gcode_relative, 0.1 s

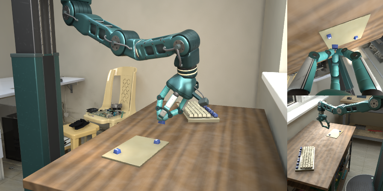R 463 -328 104, -53 7 -85, -80 -38 47, 2, tips 0 -11 153, 11 6 153, -4 2 150. Base. Camera 477 -1101 319, -9 98 -19, 100 9 0

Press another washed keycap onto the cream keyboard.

G91 G1 X11.2 Y11.7 Z0.3 A-0.3 B0.6 C7.8 S0.0
